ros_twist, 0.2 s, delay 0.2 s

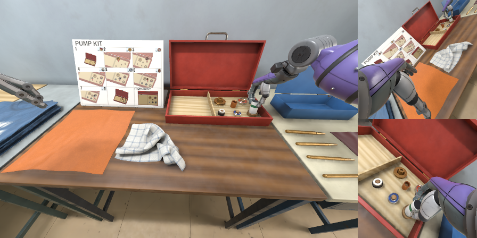R 657 -300 869, -15 -3 -99, 97 18 -15, 23, tips 15 28 124, 24 65 125, 6 66 125, -10 43 56. L 378 370 994, 0 0 -100, -91 42 0, 96, tips 15 12 123, 21 -106 124, 4 -106 125, -13 -107 122. Base. Head 3 41. Camera 212 5 1152, 75 4 -66, 5 -100 0

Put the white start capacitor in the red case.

right_twist: {linear: {x: -0.016, y: -0.005, z: -0.007}, angular: {x: 0.06, y: -0.31, z: 0.00}}
right_gripper: {position: 0.008}
right_thumb: {thumb_x: 0.000, thumb_y: 0.000, thumb_z: 0.000}
right_index: {index_x: 0.001, index_y: 0.006, index_z: 0.000}
right_middle: {middle_x: 0.000, middle_y: 0.000, middle_z: 0.000}
right_ring: {ring_x: 0.000, ring_y: 0.000, ring_z: 0.000}
left_twist: {linear: {x: 0.000, y: 0.000, z: 0.000}, angular: {x: 0.00, y: 0.00, z: 0.00}}
left_gripper: {position: 0.096}
left_thumb: {thumb_x: 0.000, thumb_y: 0.000, thumb_z: 0.000}
left_index: {index_x: 0.000, index_y: 0.000, index_z: 0.000}
left_middle: {middle_x: 0.000, middle_y: 0.000, middle_z: 0.000}
left_ring: {ring_x: 0.000, ring_y: 0.000, ring_z: 0.000}
cmd_vel: {linear: {x: 0.000, y: 0.000}, angular: {z: 0.00}}
head: {pan: 0.00, tilt: 0.00}
